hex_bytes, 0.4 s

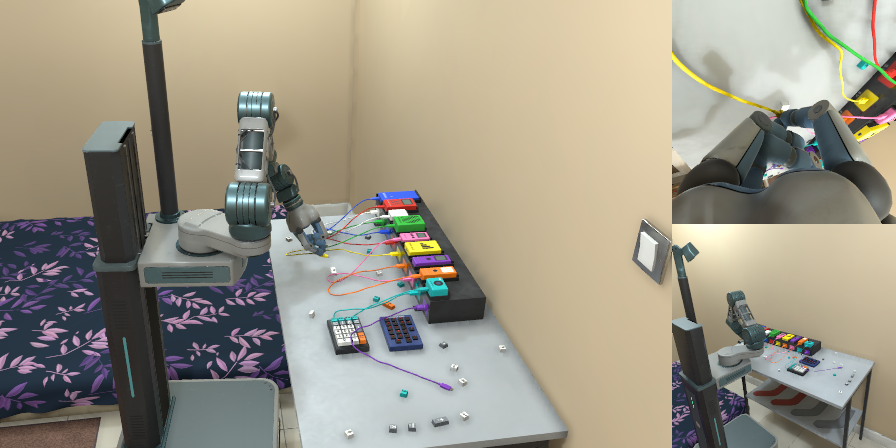R -29 1054 1847, 50 85 -19, 79 -53 -31, 0, tips 0 21 128, 7 0 153, 0 -19 95, -7 0 153. Base. Camera 1115, 1 46 89, 100 -2 0

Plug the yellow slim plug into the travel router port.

7BA87A8F87F97E6829FFF800800800800800800800800800800800800800800800
